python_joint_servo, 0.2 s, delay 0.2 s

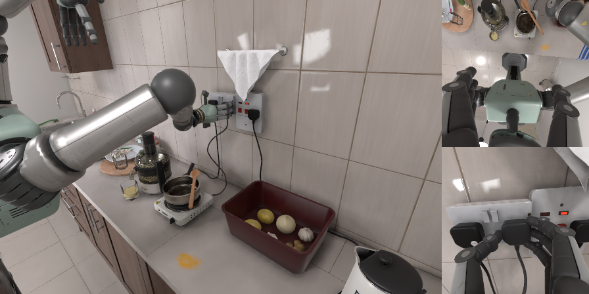R joints 120 30 -130 102 -14 -61 -134, 789 -144 443, 100 -1 0, -1 -100 1, 43, tips 0 -29 144, 23 27 147, 0 31 146, -23 20 146. L joints 169 8 -125 69 34 115 -5, 336 7 733, 0 0 -100, 0 -100 0, 126, tips 0 76 145, 23 -74 147, 0 -74 147, -23 -74 147. Torso joints 852. Camera 52 -816 698, 66 63 -41, 68 -73 -5
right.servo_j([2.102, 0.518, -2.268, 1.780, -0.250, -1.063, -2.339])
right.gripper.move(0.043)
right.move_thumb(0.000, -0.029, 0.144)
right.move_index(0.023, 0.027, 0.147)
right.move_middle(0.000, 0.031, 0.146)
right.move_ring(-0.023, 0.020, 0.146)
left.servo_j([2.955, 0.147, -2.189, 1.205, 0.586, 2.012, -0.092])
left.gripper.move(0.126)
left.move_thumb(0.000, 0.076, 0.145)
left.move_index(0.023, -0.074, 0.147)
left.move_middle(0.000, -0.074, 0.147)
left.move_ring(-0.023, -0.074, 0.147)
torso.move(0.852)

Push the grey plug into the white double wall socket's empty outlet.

right.servo_j([2.104, 0.519, -2.272, 1.786, -0.245, -1.066, -2.339])
right.gripper.move(0.046)
right.move_thumb(0.000, -0.031, 0.143)
right.move_index(0.023, 0.029, 0.147)
right.move_middle(0.000, 0.032, 0.146)
right.move_ring(-0.023, 0.022, 0.147)
left.servo_j([2.954, 0.147, -2.190, 1.204, 0.586, 2.013, -0.092])
